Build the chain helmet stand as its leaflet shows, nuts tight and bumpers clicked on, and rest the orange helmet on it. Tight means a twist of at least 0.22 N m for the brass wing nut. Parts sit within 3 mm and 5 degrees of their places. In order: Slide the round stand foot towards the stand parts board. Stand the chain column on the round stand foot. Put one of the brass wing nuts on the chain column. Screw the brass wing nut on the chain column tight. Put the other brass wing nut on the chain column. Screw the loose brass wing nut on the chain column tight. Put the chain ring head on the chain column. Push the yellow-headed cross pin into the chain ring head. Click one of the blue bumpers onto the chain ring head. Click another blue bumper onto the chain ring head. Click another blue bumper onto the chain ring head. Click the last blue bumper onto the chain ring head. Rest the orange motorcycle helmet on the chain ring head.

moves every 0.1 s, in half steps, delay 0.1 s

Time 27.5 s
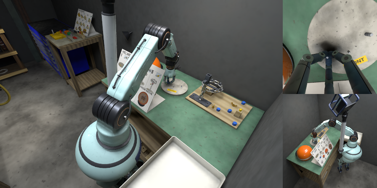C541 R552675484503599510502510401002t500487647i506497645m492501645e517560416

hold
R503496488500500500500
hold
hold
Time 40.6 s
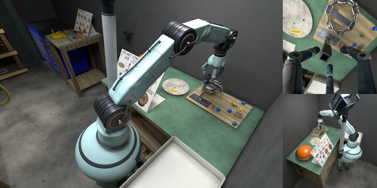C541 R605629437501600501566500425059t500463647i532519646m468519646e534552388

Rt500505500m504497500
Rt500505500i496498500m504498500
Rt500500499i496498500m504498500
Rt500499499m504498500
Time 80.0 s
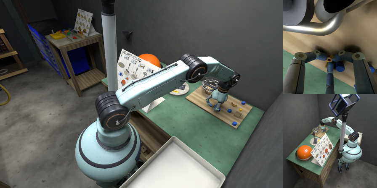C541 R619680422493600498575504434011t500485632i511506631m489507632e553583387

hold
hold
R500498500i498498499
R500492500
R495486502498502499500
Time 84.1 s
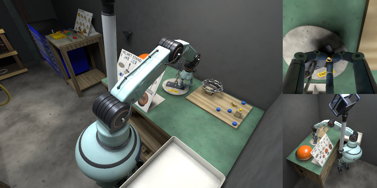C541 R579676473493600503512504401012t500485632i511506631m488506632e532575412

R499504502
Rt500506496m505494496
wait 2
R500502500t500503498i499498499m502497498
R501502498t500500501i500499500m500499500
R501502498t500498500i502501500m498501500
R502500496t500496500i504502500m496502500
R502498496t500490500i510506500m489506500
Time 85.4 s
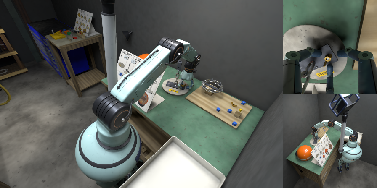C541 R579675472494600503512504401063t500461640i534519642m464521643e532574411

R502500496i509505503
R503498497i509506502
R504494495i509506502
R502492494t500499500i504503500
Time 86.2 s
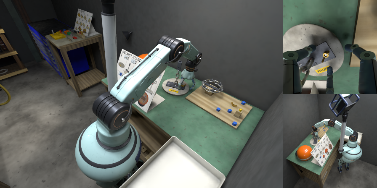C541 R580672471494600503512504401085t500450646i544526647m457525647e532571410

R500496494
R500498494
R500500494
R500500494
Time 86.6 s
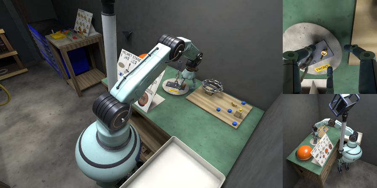C541 R580671469494600503512504401084t500450646i543525647m457525647e532570409

R503500493
R514500486
R524500479
R521500474
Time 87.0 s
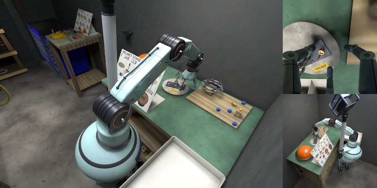C541 R582671466494600503512504401084t500450646i543525647m457525647e534570407

R516500472
R505500472
R495500470t500503500
R485500472
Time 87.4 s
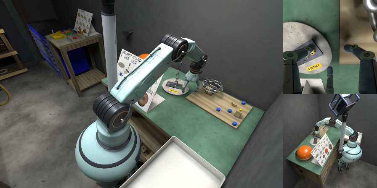C541 R584671461494600503512504401086t500447646i543525647m457525647e534567404

R479500478t500505500
R471500486t500506500
R467500497
R468502509t500503500
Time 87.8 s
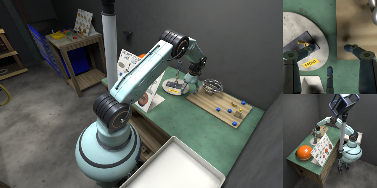C541 R580671457494600503512504401083t500451646i543525647m457525647e532562403

R473500519
R482500527t500498500
R491500531
R505502530t500495501
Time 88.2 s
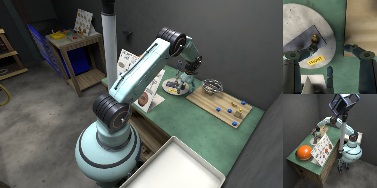C541 R575672461494600503512504401080t500455646i543525647m457525647e530562405

R515502528t500494501
R521502522t500493501
R529500514
R530500501t500496500
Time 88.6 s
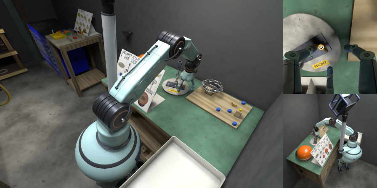C541 R578672466493600503512504401084t500450647i543525647m457525647e532568408

R530502491
R525502482t500499499
R517500475
R506500470t500502499
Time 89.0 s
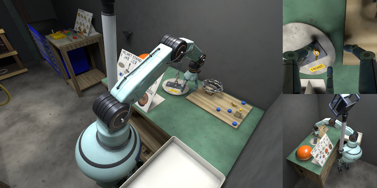C541 R584672464493600503512504401087t500446647i543525647m457525647e534569406

R498500469t500504500
R487500473t500506500
R477498477t500507500
R471500486t500508500
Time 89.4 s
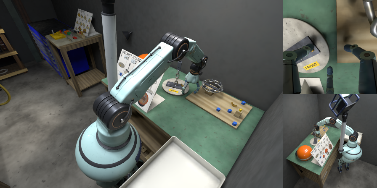C541 R584672458494600504512504401087t500445646i543525647m457525647e534564403

R465500496
R468500509t500504500
R473500519t500501500
R482500527t500498500
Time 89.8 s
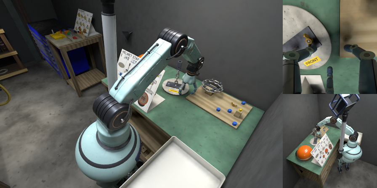C541 R577672458494600503512504401081t500455646i543525647m457525647e531561404

R492500529
R505502530t500495500
R514502529t500494501
R521502522t500493501
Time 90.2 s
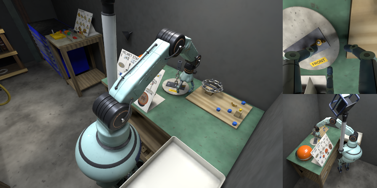C541 R576672464494600503512504401081t500455646i543525647m457525647e531565407

R527500513t500494500
R532500502t500495500
R529502493
R518502492t500499500
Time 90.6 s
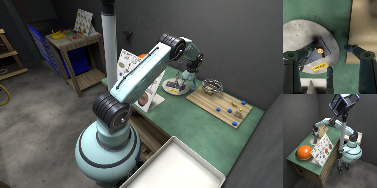C541 R582672466493600503512504401086t500447647i543525647m457525647e533570408

Rt500501500
Rt500503500
hold
R501500498t500504500
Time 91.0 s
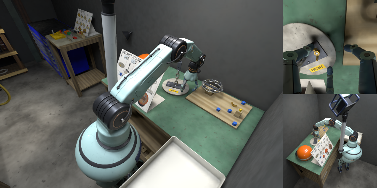C541 R583672465494600503512504401086t500446647i543525647m457525647e534570407

R507500488t500505500
R512500477
R506500470t500506500
R498500469t500506499
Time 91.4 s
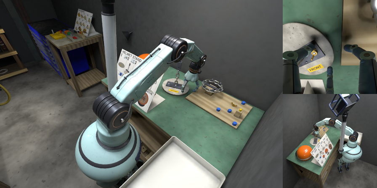C541 R585672462494600503512504401086t500447647i543525647m457525647e535569405

R487500473
R479500478t500506499
R473498487
R469500496
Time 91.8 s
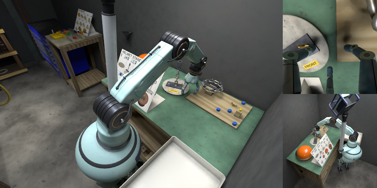C541 R582672457494600503512504401083t500452646i543525647m457525647e533563403

R470500509
R473500517t500499501
R483500525t500497501
R492500529t500496501
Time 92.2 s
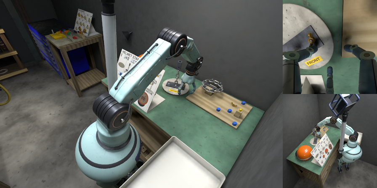C541 R576672459494600503512504401080t500456646i543525647m457525647e531562404

R502500531t500495501
R512502529t500494501
R521502522t500493500
R529502514t500494500
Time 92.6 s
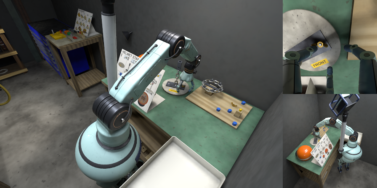C541 R577672465493600503512504401082t500452647i543525647m457525647e531567408

R532500502t500495500
R529500493
R525500482
R519502475t500501500
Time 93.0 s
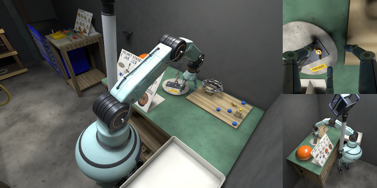C541 R583672465493600503512504401086t500446647i543525647m457525647e534570407

R508500471t500503500
R497500471t500504500
R487500473t500505499
R479500476t500506499
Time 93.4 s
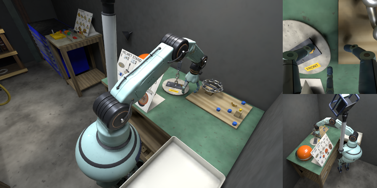C541 R584672459494600503512504401087t500445647i543525647m457525647e534566404

R471500486t500507499
R465500496t500506500
R468500509t500504500
R473500517
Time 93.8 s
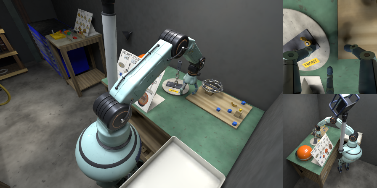C541 R579672457494600503511504401082t500453646i543525647m457525647e532562403

R483500525
R492500529t500497501
R502502531t500496501
R510502528t500494501
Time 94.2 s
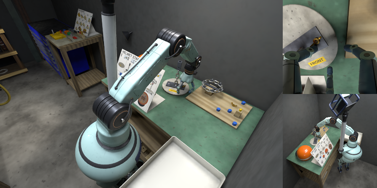C541 R575672462494600503512504401080t500455646i543525647m457525647e531564406

R521502524t500493501
R527502513t500493500
R532500502
R531500493
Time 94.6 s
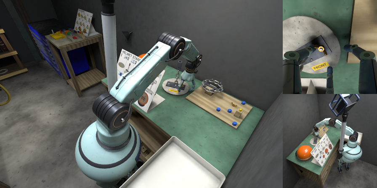C541 R580673466493600503512504401084t500449647i543525647m457525647e533569408

R525500487
R517500481
R511500479t500502500
R504500480t500503500
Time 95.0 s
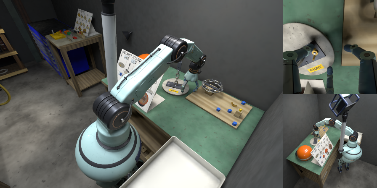C541 R585673463493600503512504401087t500445647i543525647m457525647e535570406

R499500480t500505500
R495500481t500506500
R492502482t500507500
R491500485t500508500
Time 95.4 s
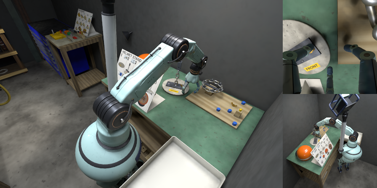C541 R585673460494600504512504401088t500444647i543525647m457525647e535567404

R490500487t500510500
R488502488t500512500
R486502488t500514499
R486500488t500515499
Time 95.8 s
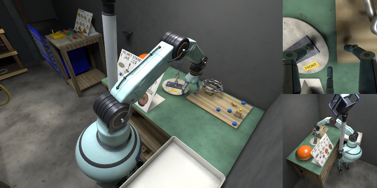C541 R584673458494600504511504401088t500443647i543525647m457525647e534565403

Rt500516499
Rt500518499
Rt500519499
Rt500520498
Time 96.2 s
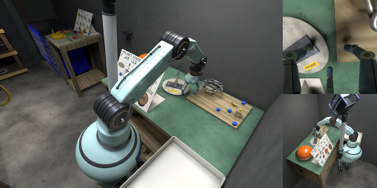C541 R584673458494600504510504401088t500443647i543525647m457525647e534565403

Rt500521498
Rt500522498
Rt500523497
Rt500523497
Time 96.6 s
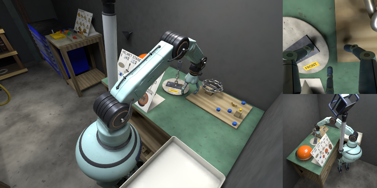C541 R583673458494600504510504401087t500445647i543525647m457525647e534565403

Rt500524497
hold
Rt500516499i496498500m503498500
R491502490t500508500
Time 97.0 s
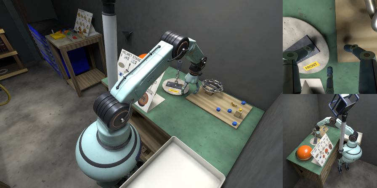C541 R583673459494600504510504401086t500447647i543525647m457525647e534565403

R494500493t500506500
R499496497t500505500
R503490503
R507478505t500505500
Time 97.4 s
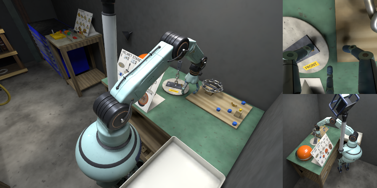C541 R584672459494600503511504401082t500445647i540523647m460523647e534566404

R511466505500498500500i495497499m505497499
R517452501501502498500t500510499i486492497m514492497
R523442492502504496500t500518497i478487494m522487494
R535432482503506493500t500502500i505503501m495503501
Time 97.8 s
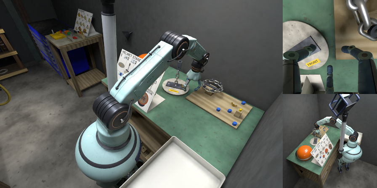C541 R587663459495600504510504401063t500455646i531518645m469518645e534563402

R546430473504508491500
R561436467505510489500
R575446466505512487500
R586462464506514485500
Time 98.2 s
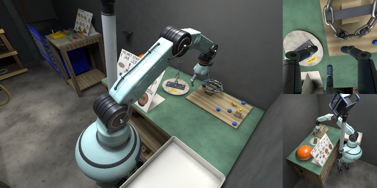C541 R599649453503600507504507400074t500454647i538522646m462522647e535558395

R593476465505516483500
R600492463505518483500
R604506463506518481500
R607518460507518479500
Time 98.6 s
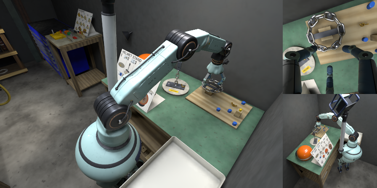C541 R621644446516598511492512401076t500454647i539523646m460523647e542564391

R601524460506516481500
R602528458506516481500
R601534455507518479500
R589538457504516480500
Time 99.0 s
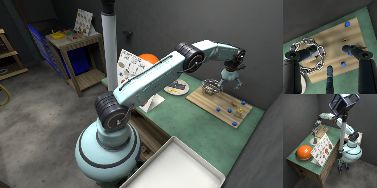C541 R644649437531594512482519403076t500454647i539523646m460523647e550578388

R579540461503514482500
R563542468504512484500
R549540475503510488500
R533534483501506492500
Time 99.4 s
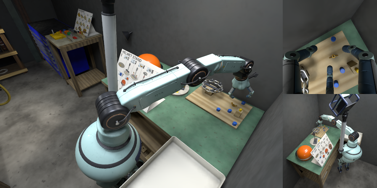C541 R660658429542590511474524406076t500454647i539523646m460523647e556593386

R521528491500502494500
R510518496
R503512499501502498500
hold
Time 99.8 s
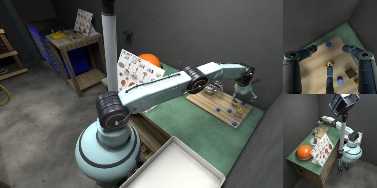C541 R664663427545588511473525407076t500454647i539523646m460523647e557598385

R500502500
hold
hold
R501510503500498500500
R500518504
